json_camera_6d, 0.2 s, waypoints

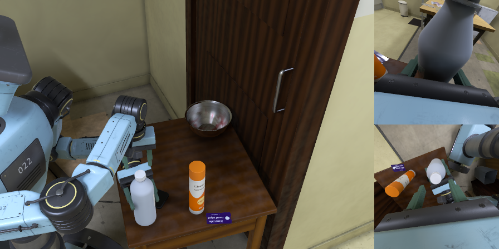R -146 114 1140, 0 74 67, -98 12 -13, 58. L -139 252 1248, 37 84 -40, -92 27 -29, 72. Camera 1818, -1 -74 -67
{"right": {"position": [-0.146, 0.114, 1.140], "rotation": [0.174, 0.663, -0.728, -0.985, 0.119, -0.127], "gripper": 0.058}, "left": {"position": [-0.139, 0.252, 1.248], "rotation": [0.130, -0.478, -0.868, -0.920, 0.268, -0.286], "gripper": 0.072}}

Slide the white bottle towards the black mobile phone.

{"right": {"position": [-0.146, 0.114, 1.140], "rotation": [0.174, 0.663, -0.728, -0.985, 0.119, -0.127], "gripper": 0.058}, "left": {"position": [-0.139, 0.251, 1.248], "rotation": [0.131, -0.479, -0.868, -0.919, 0.269, -0.287], "gripper": 0.066}}
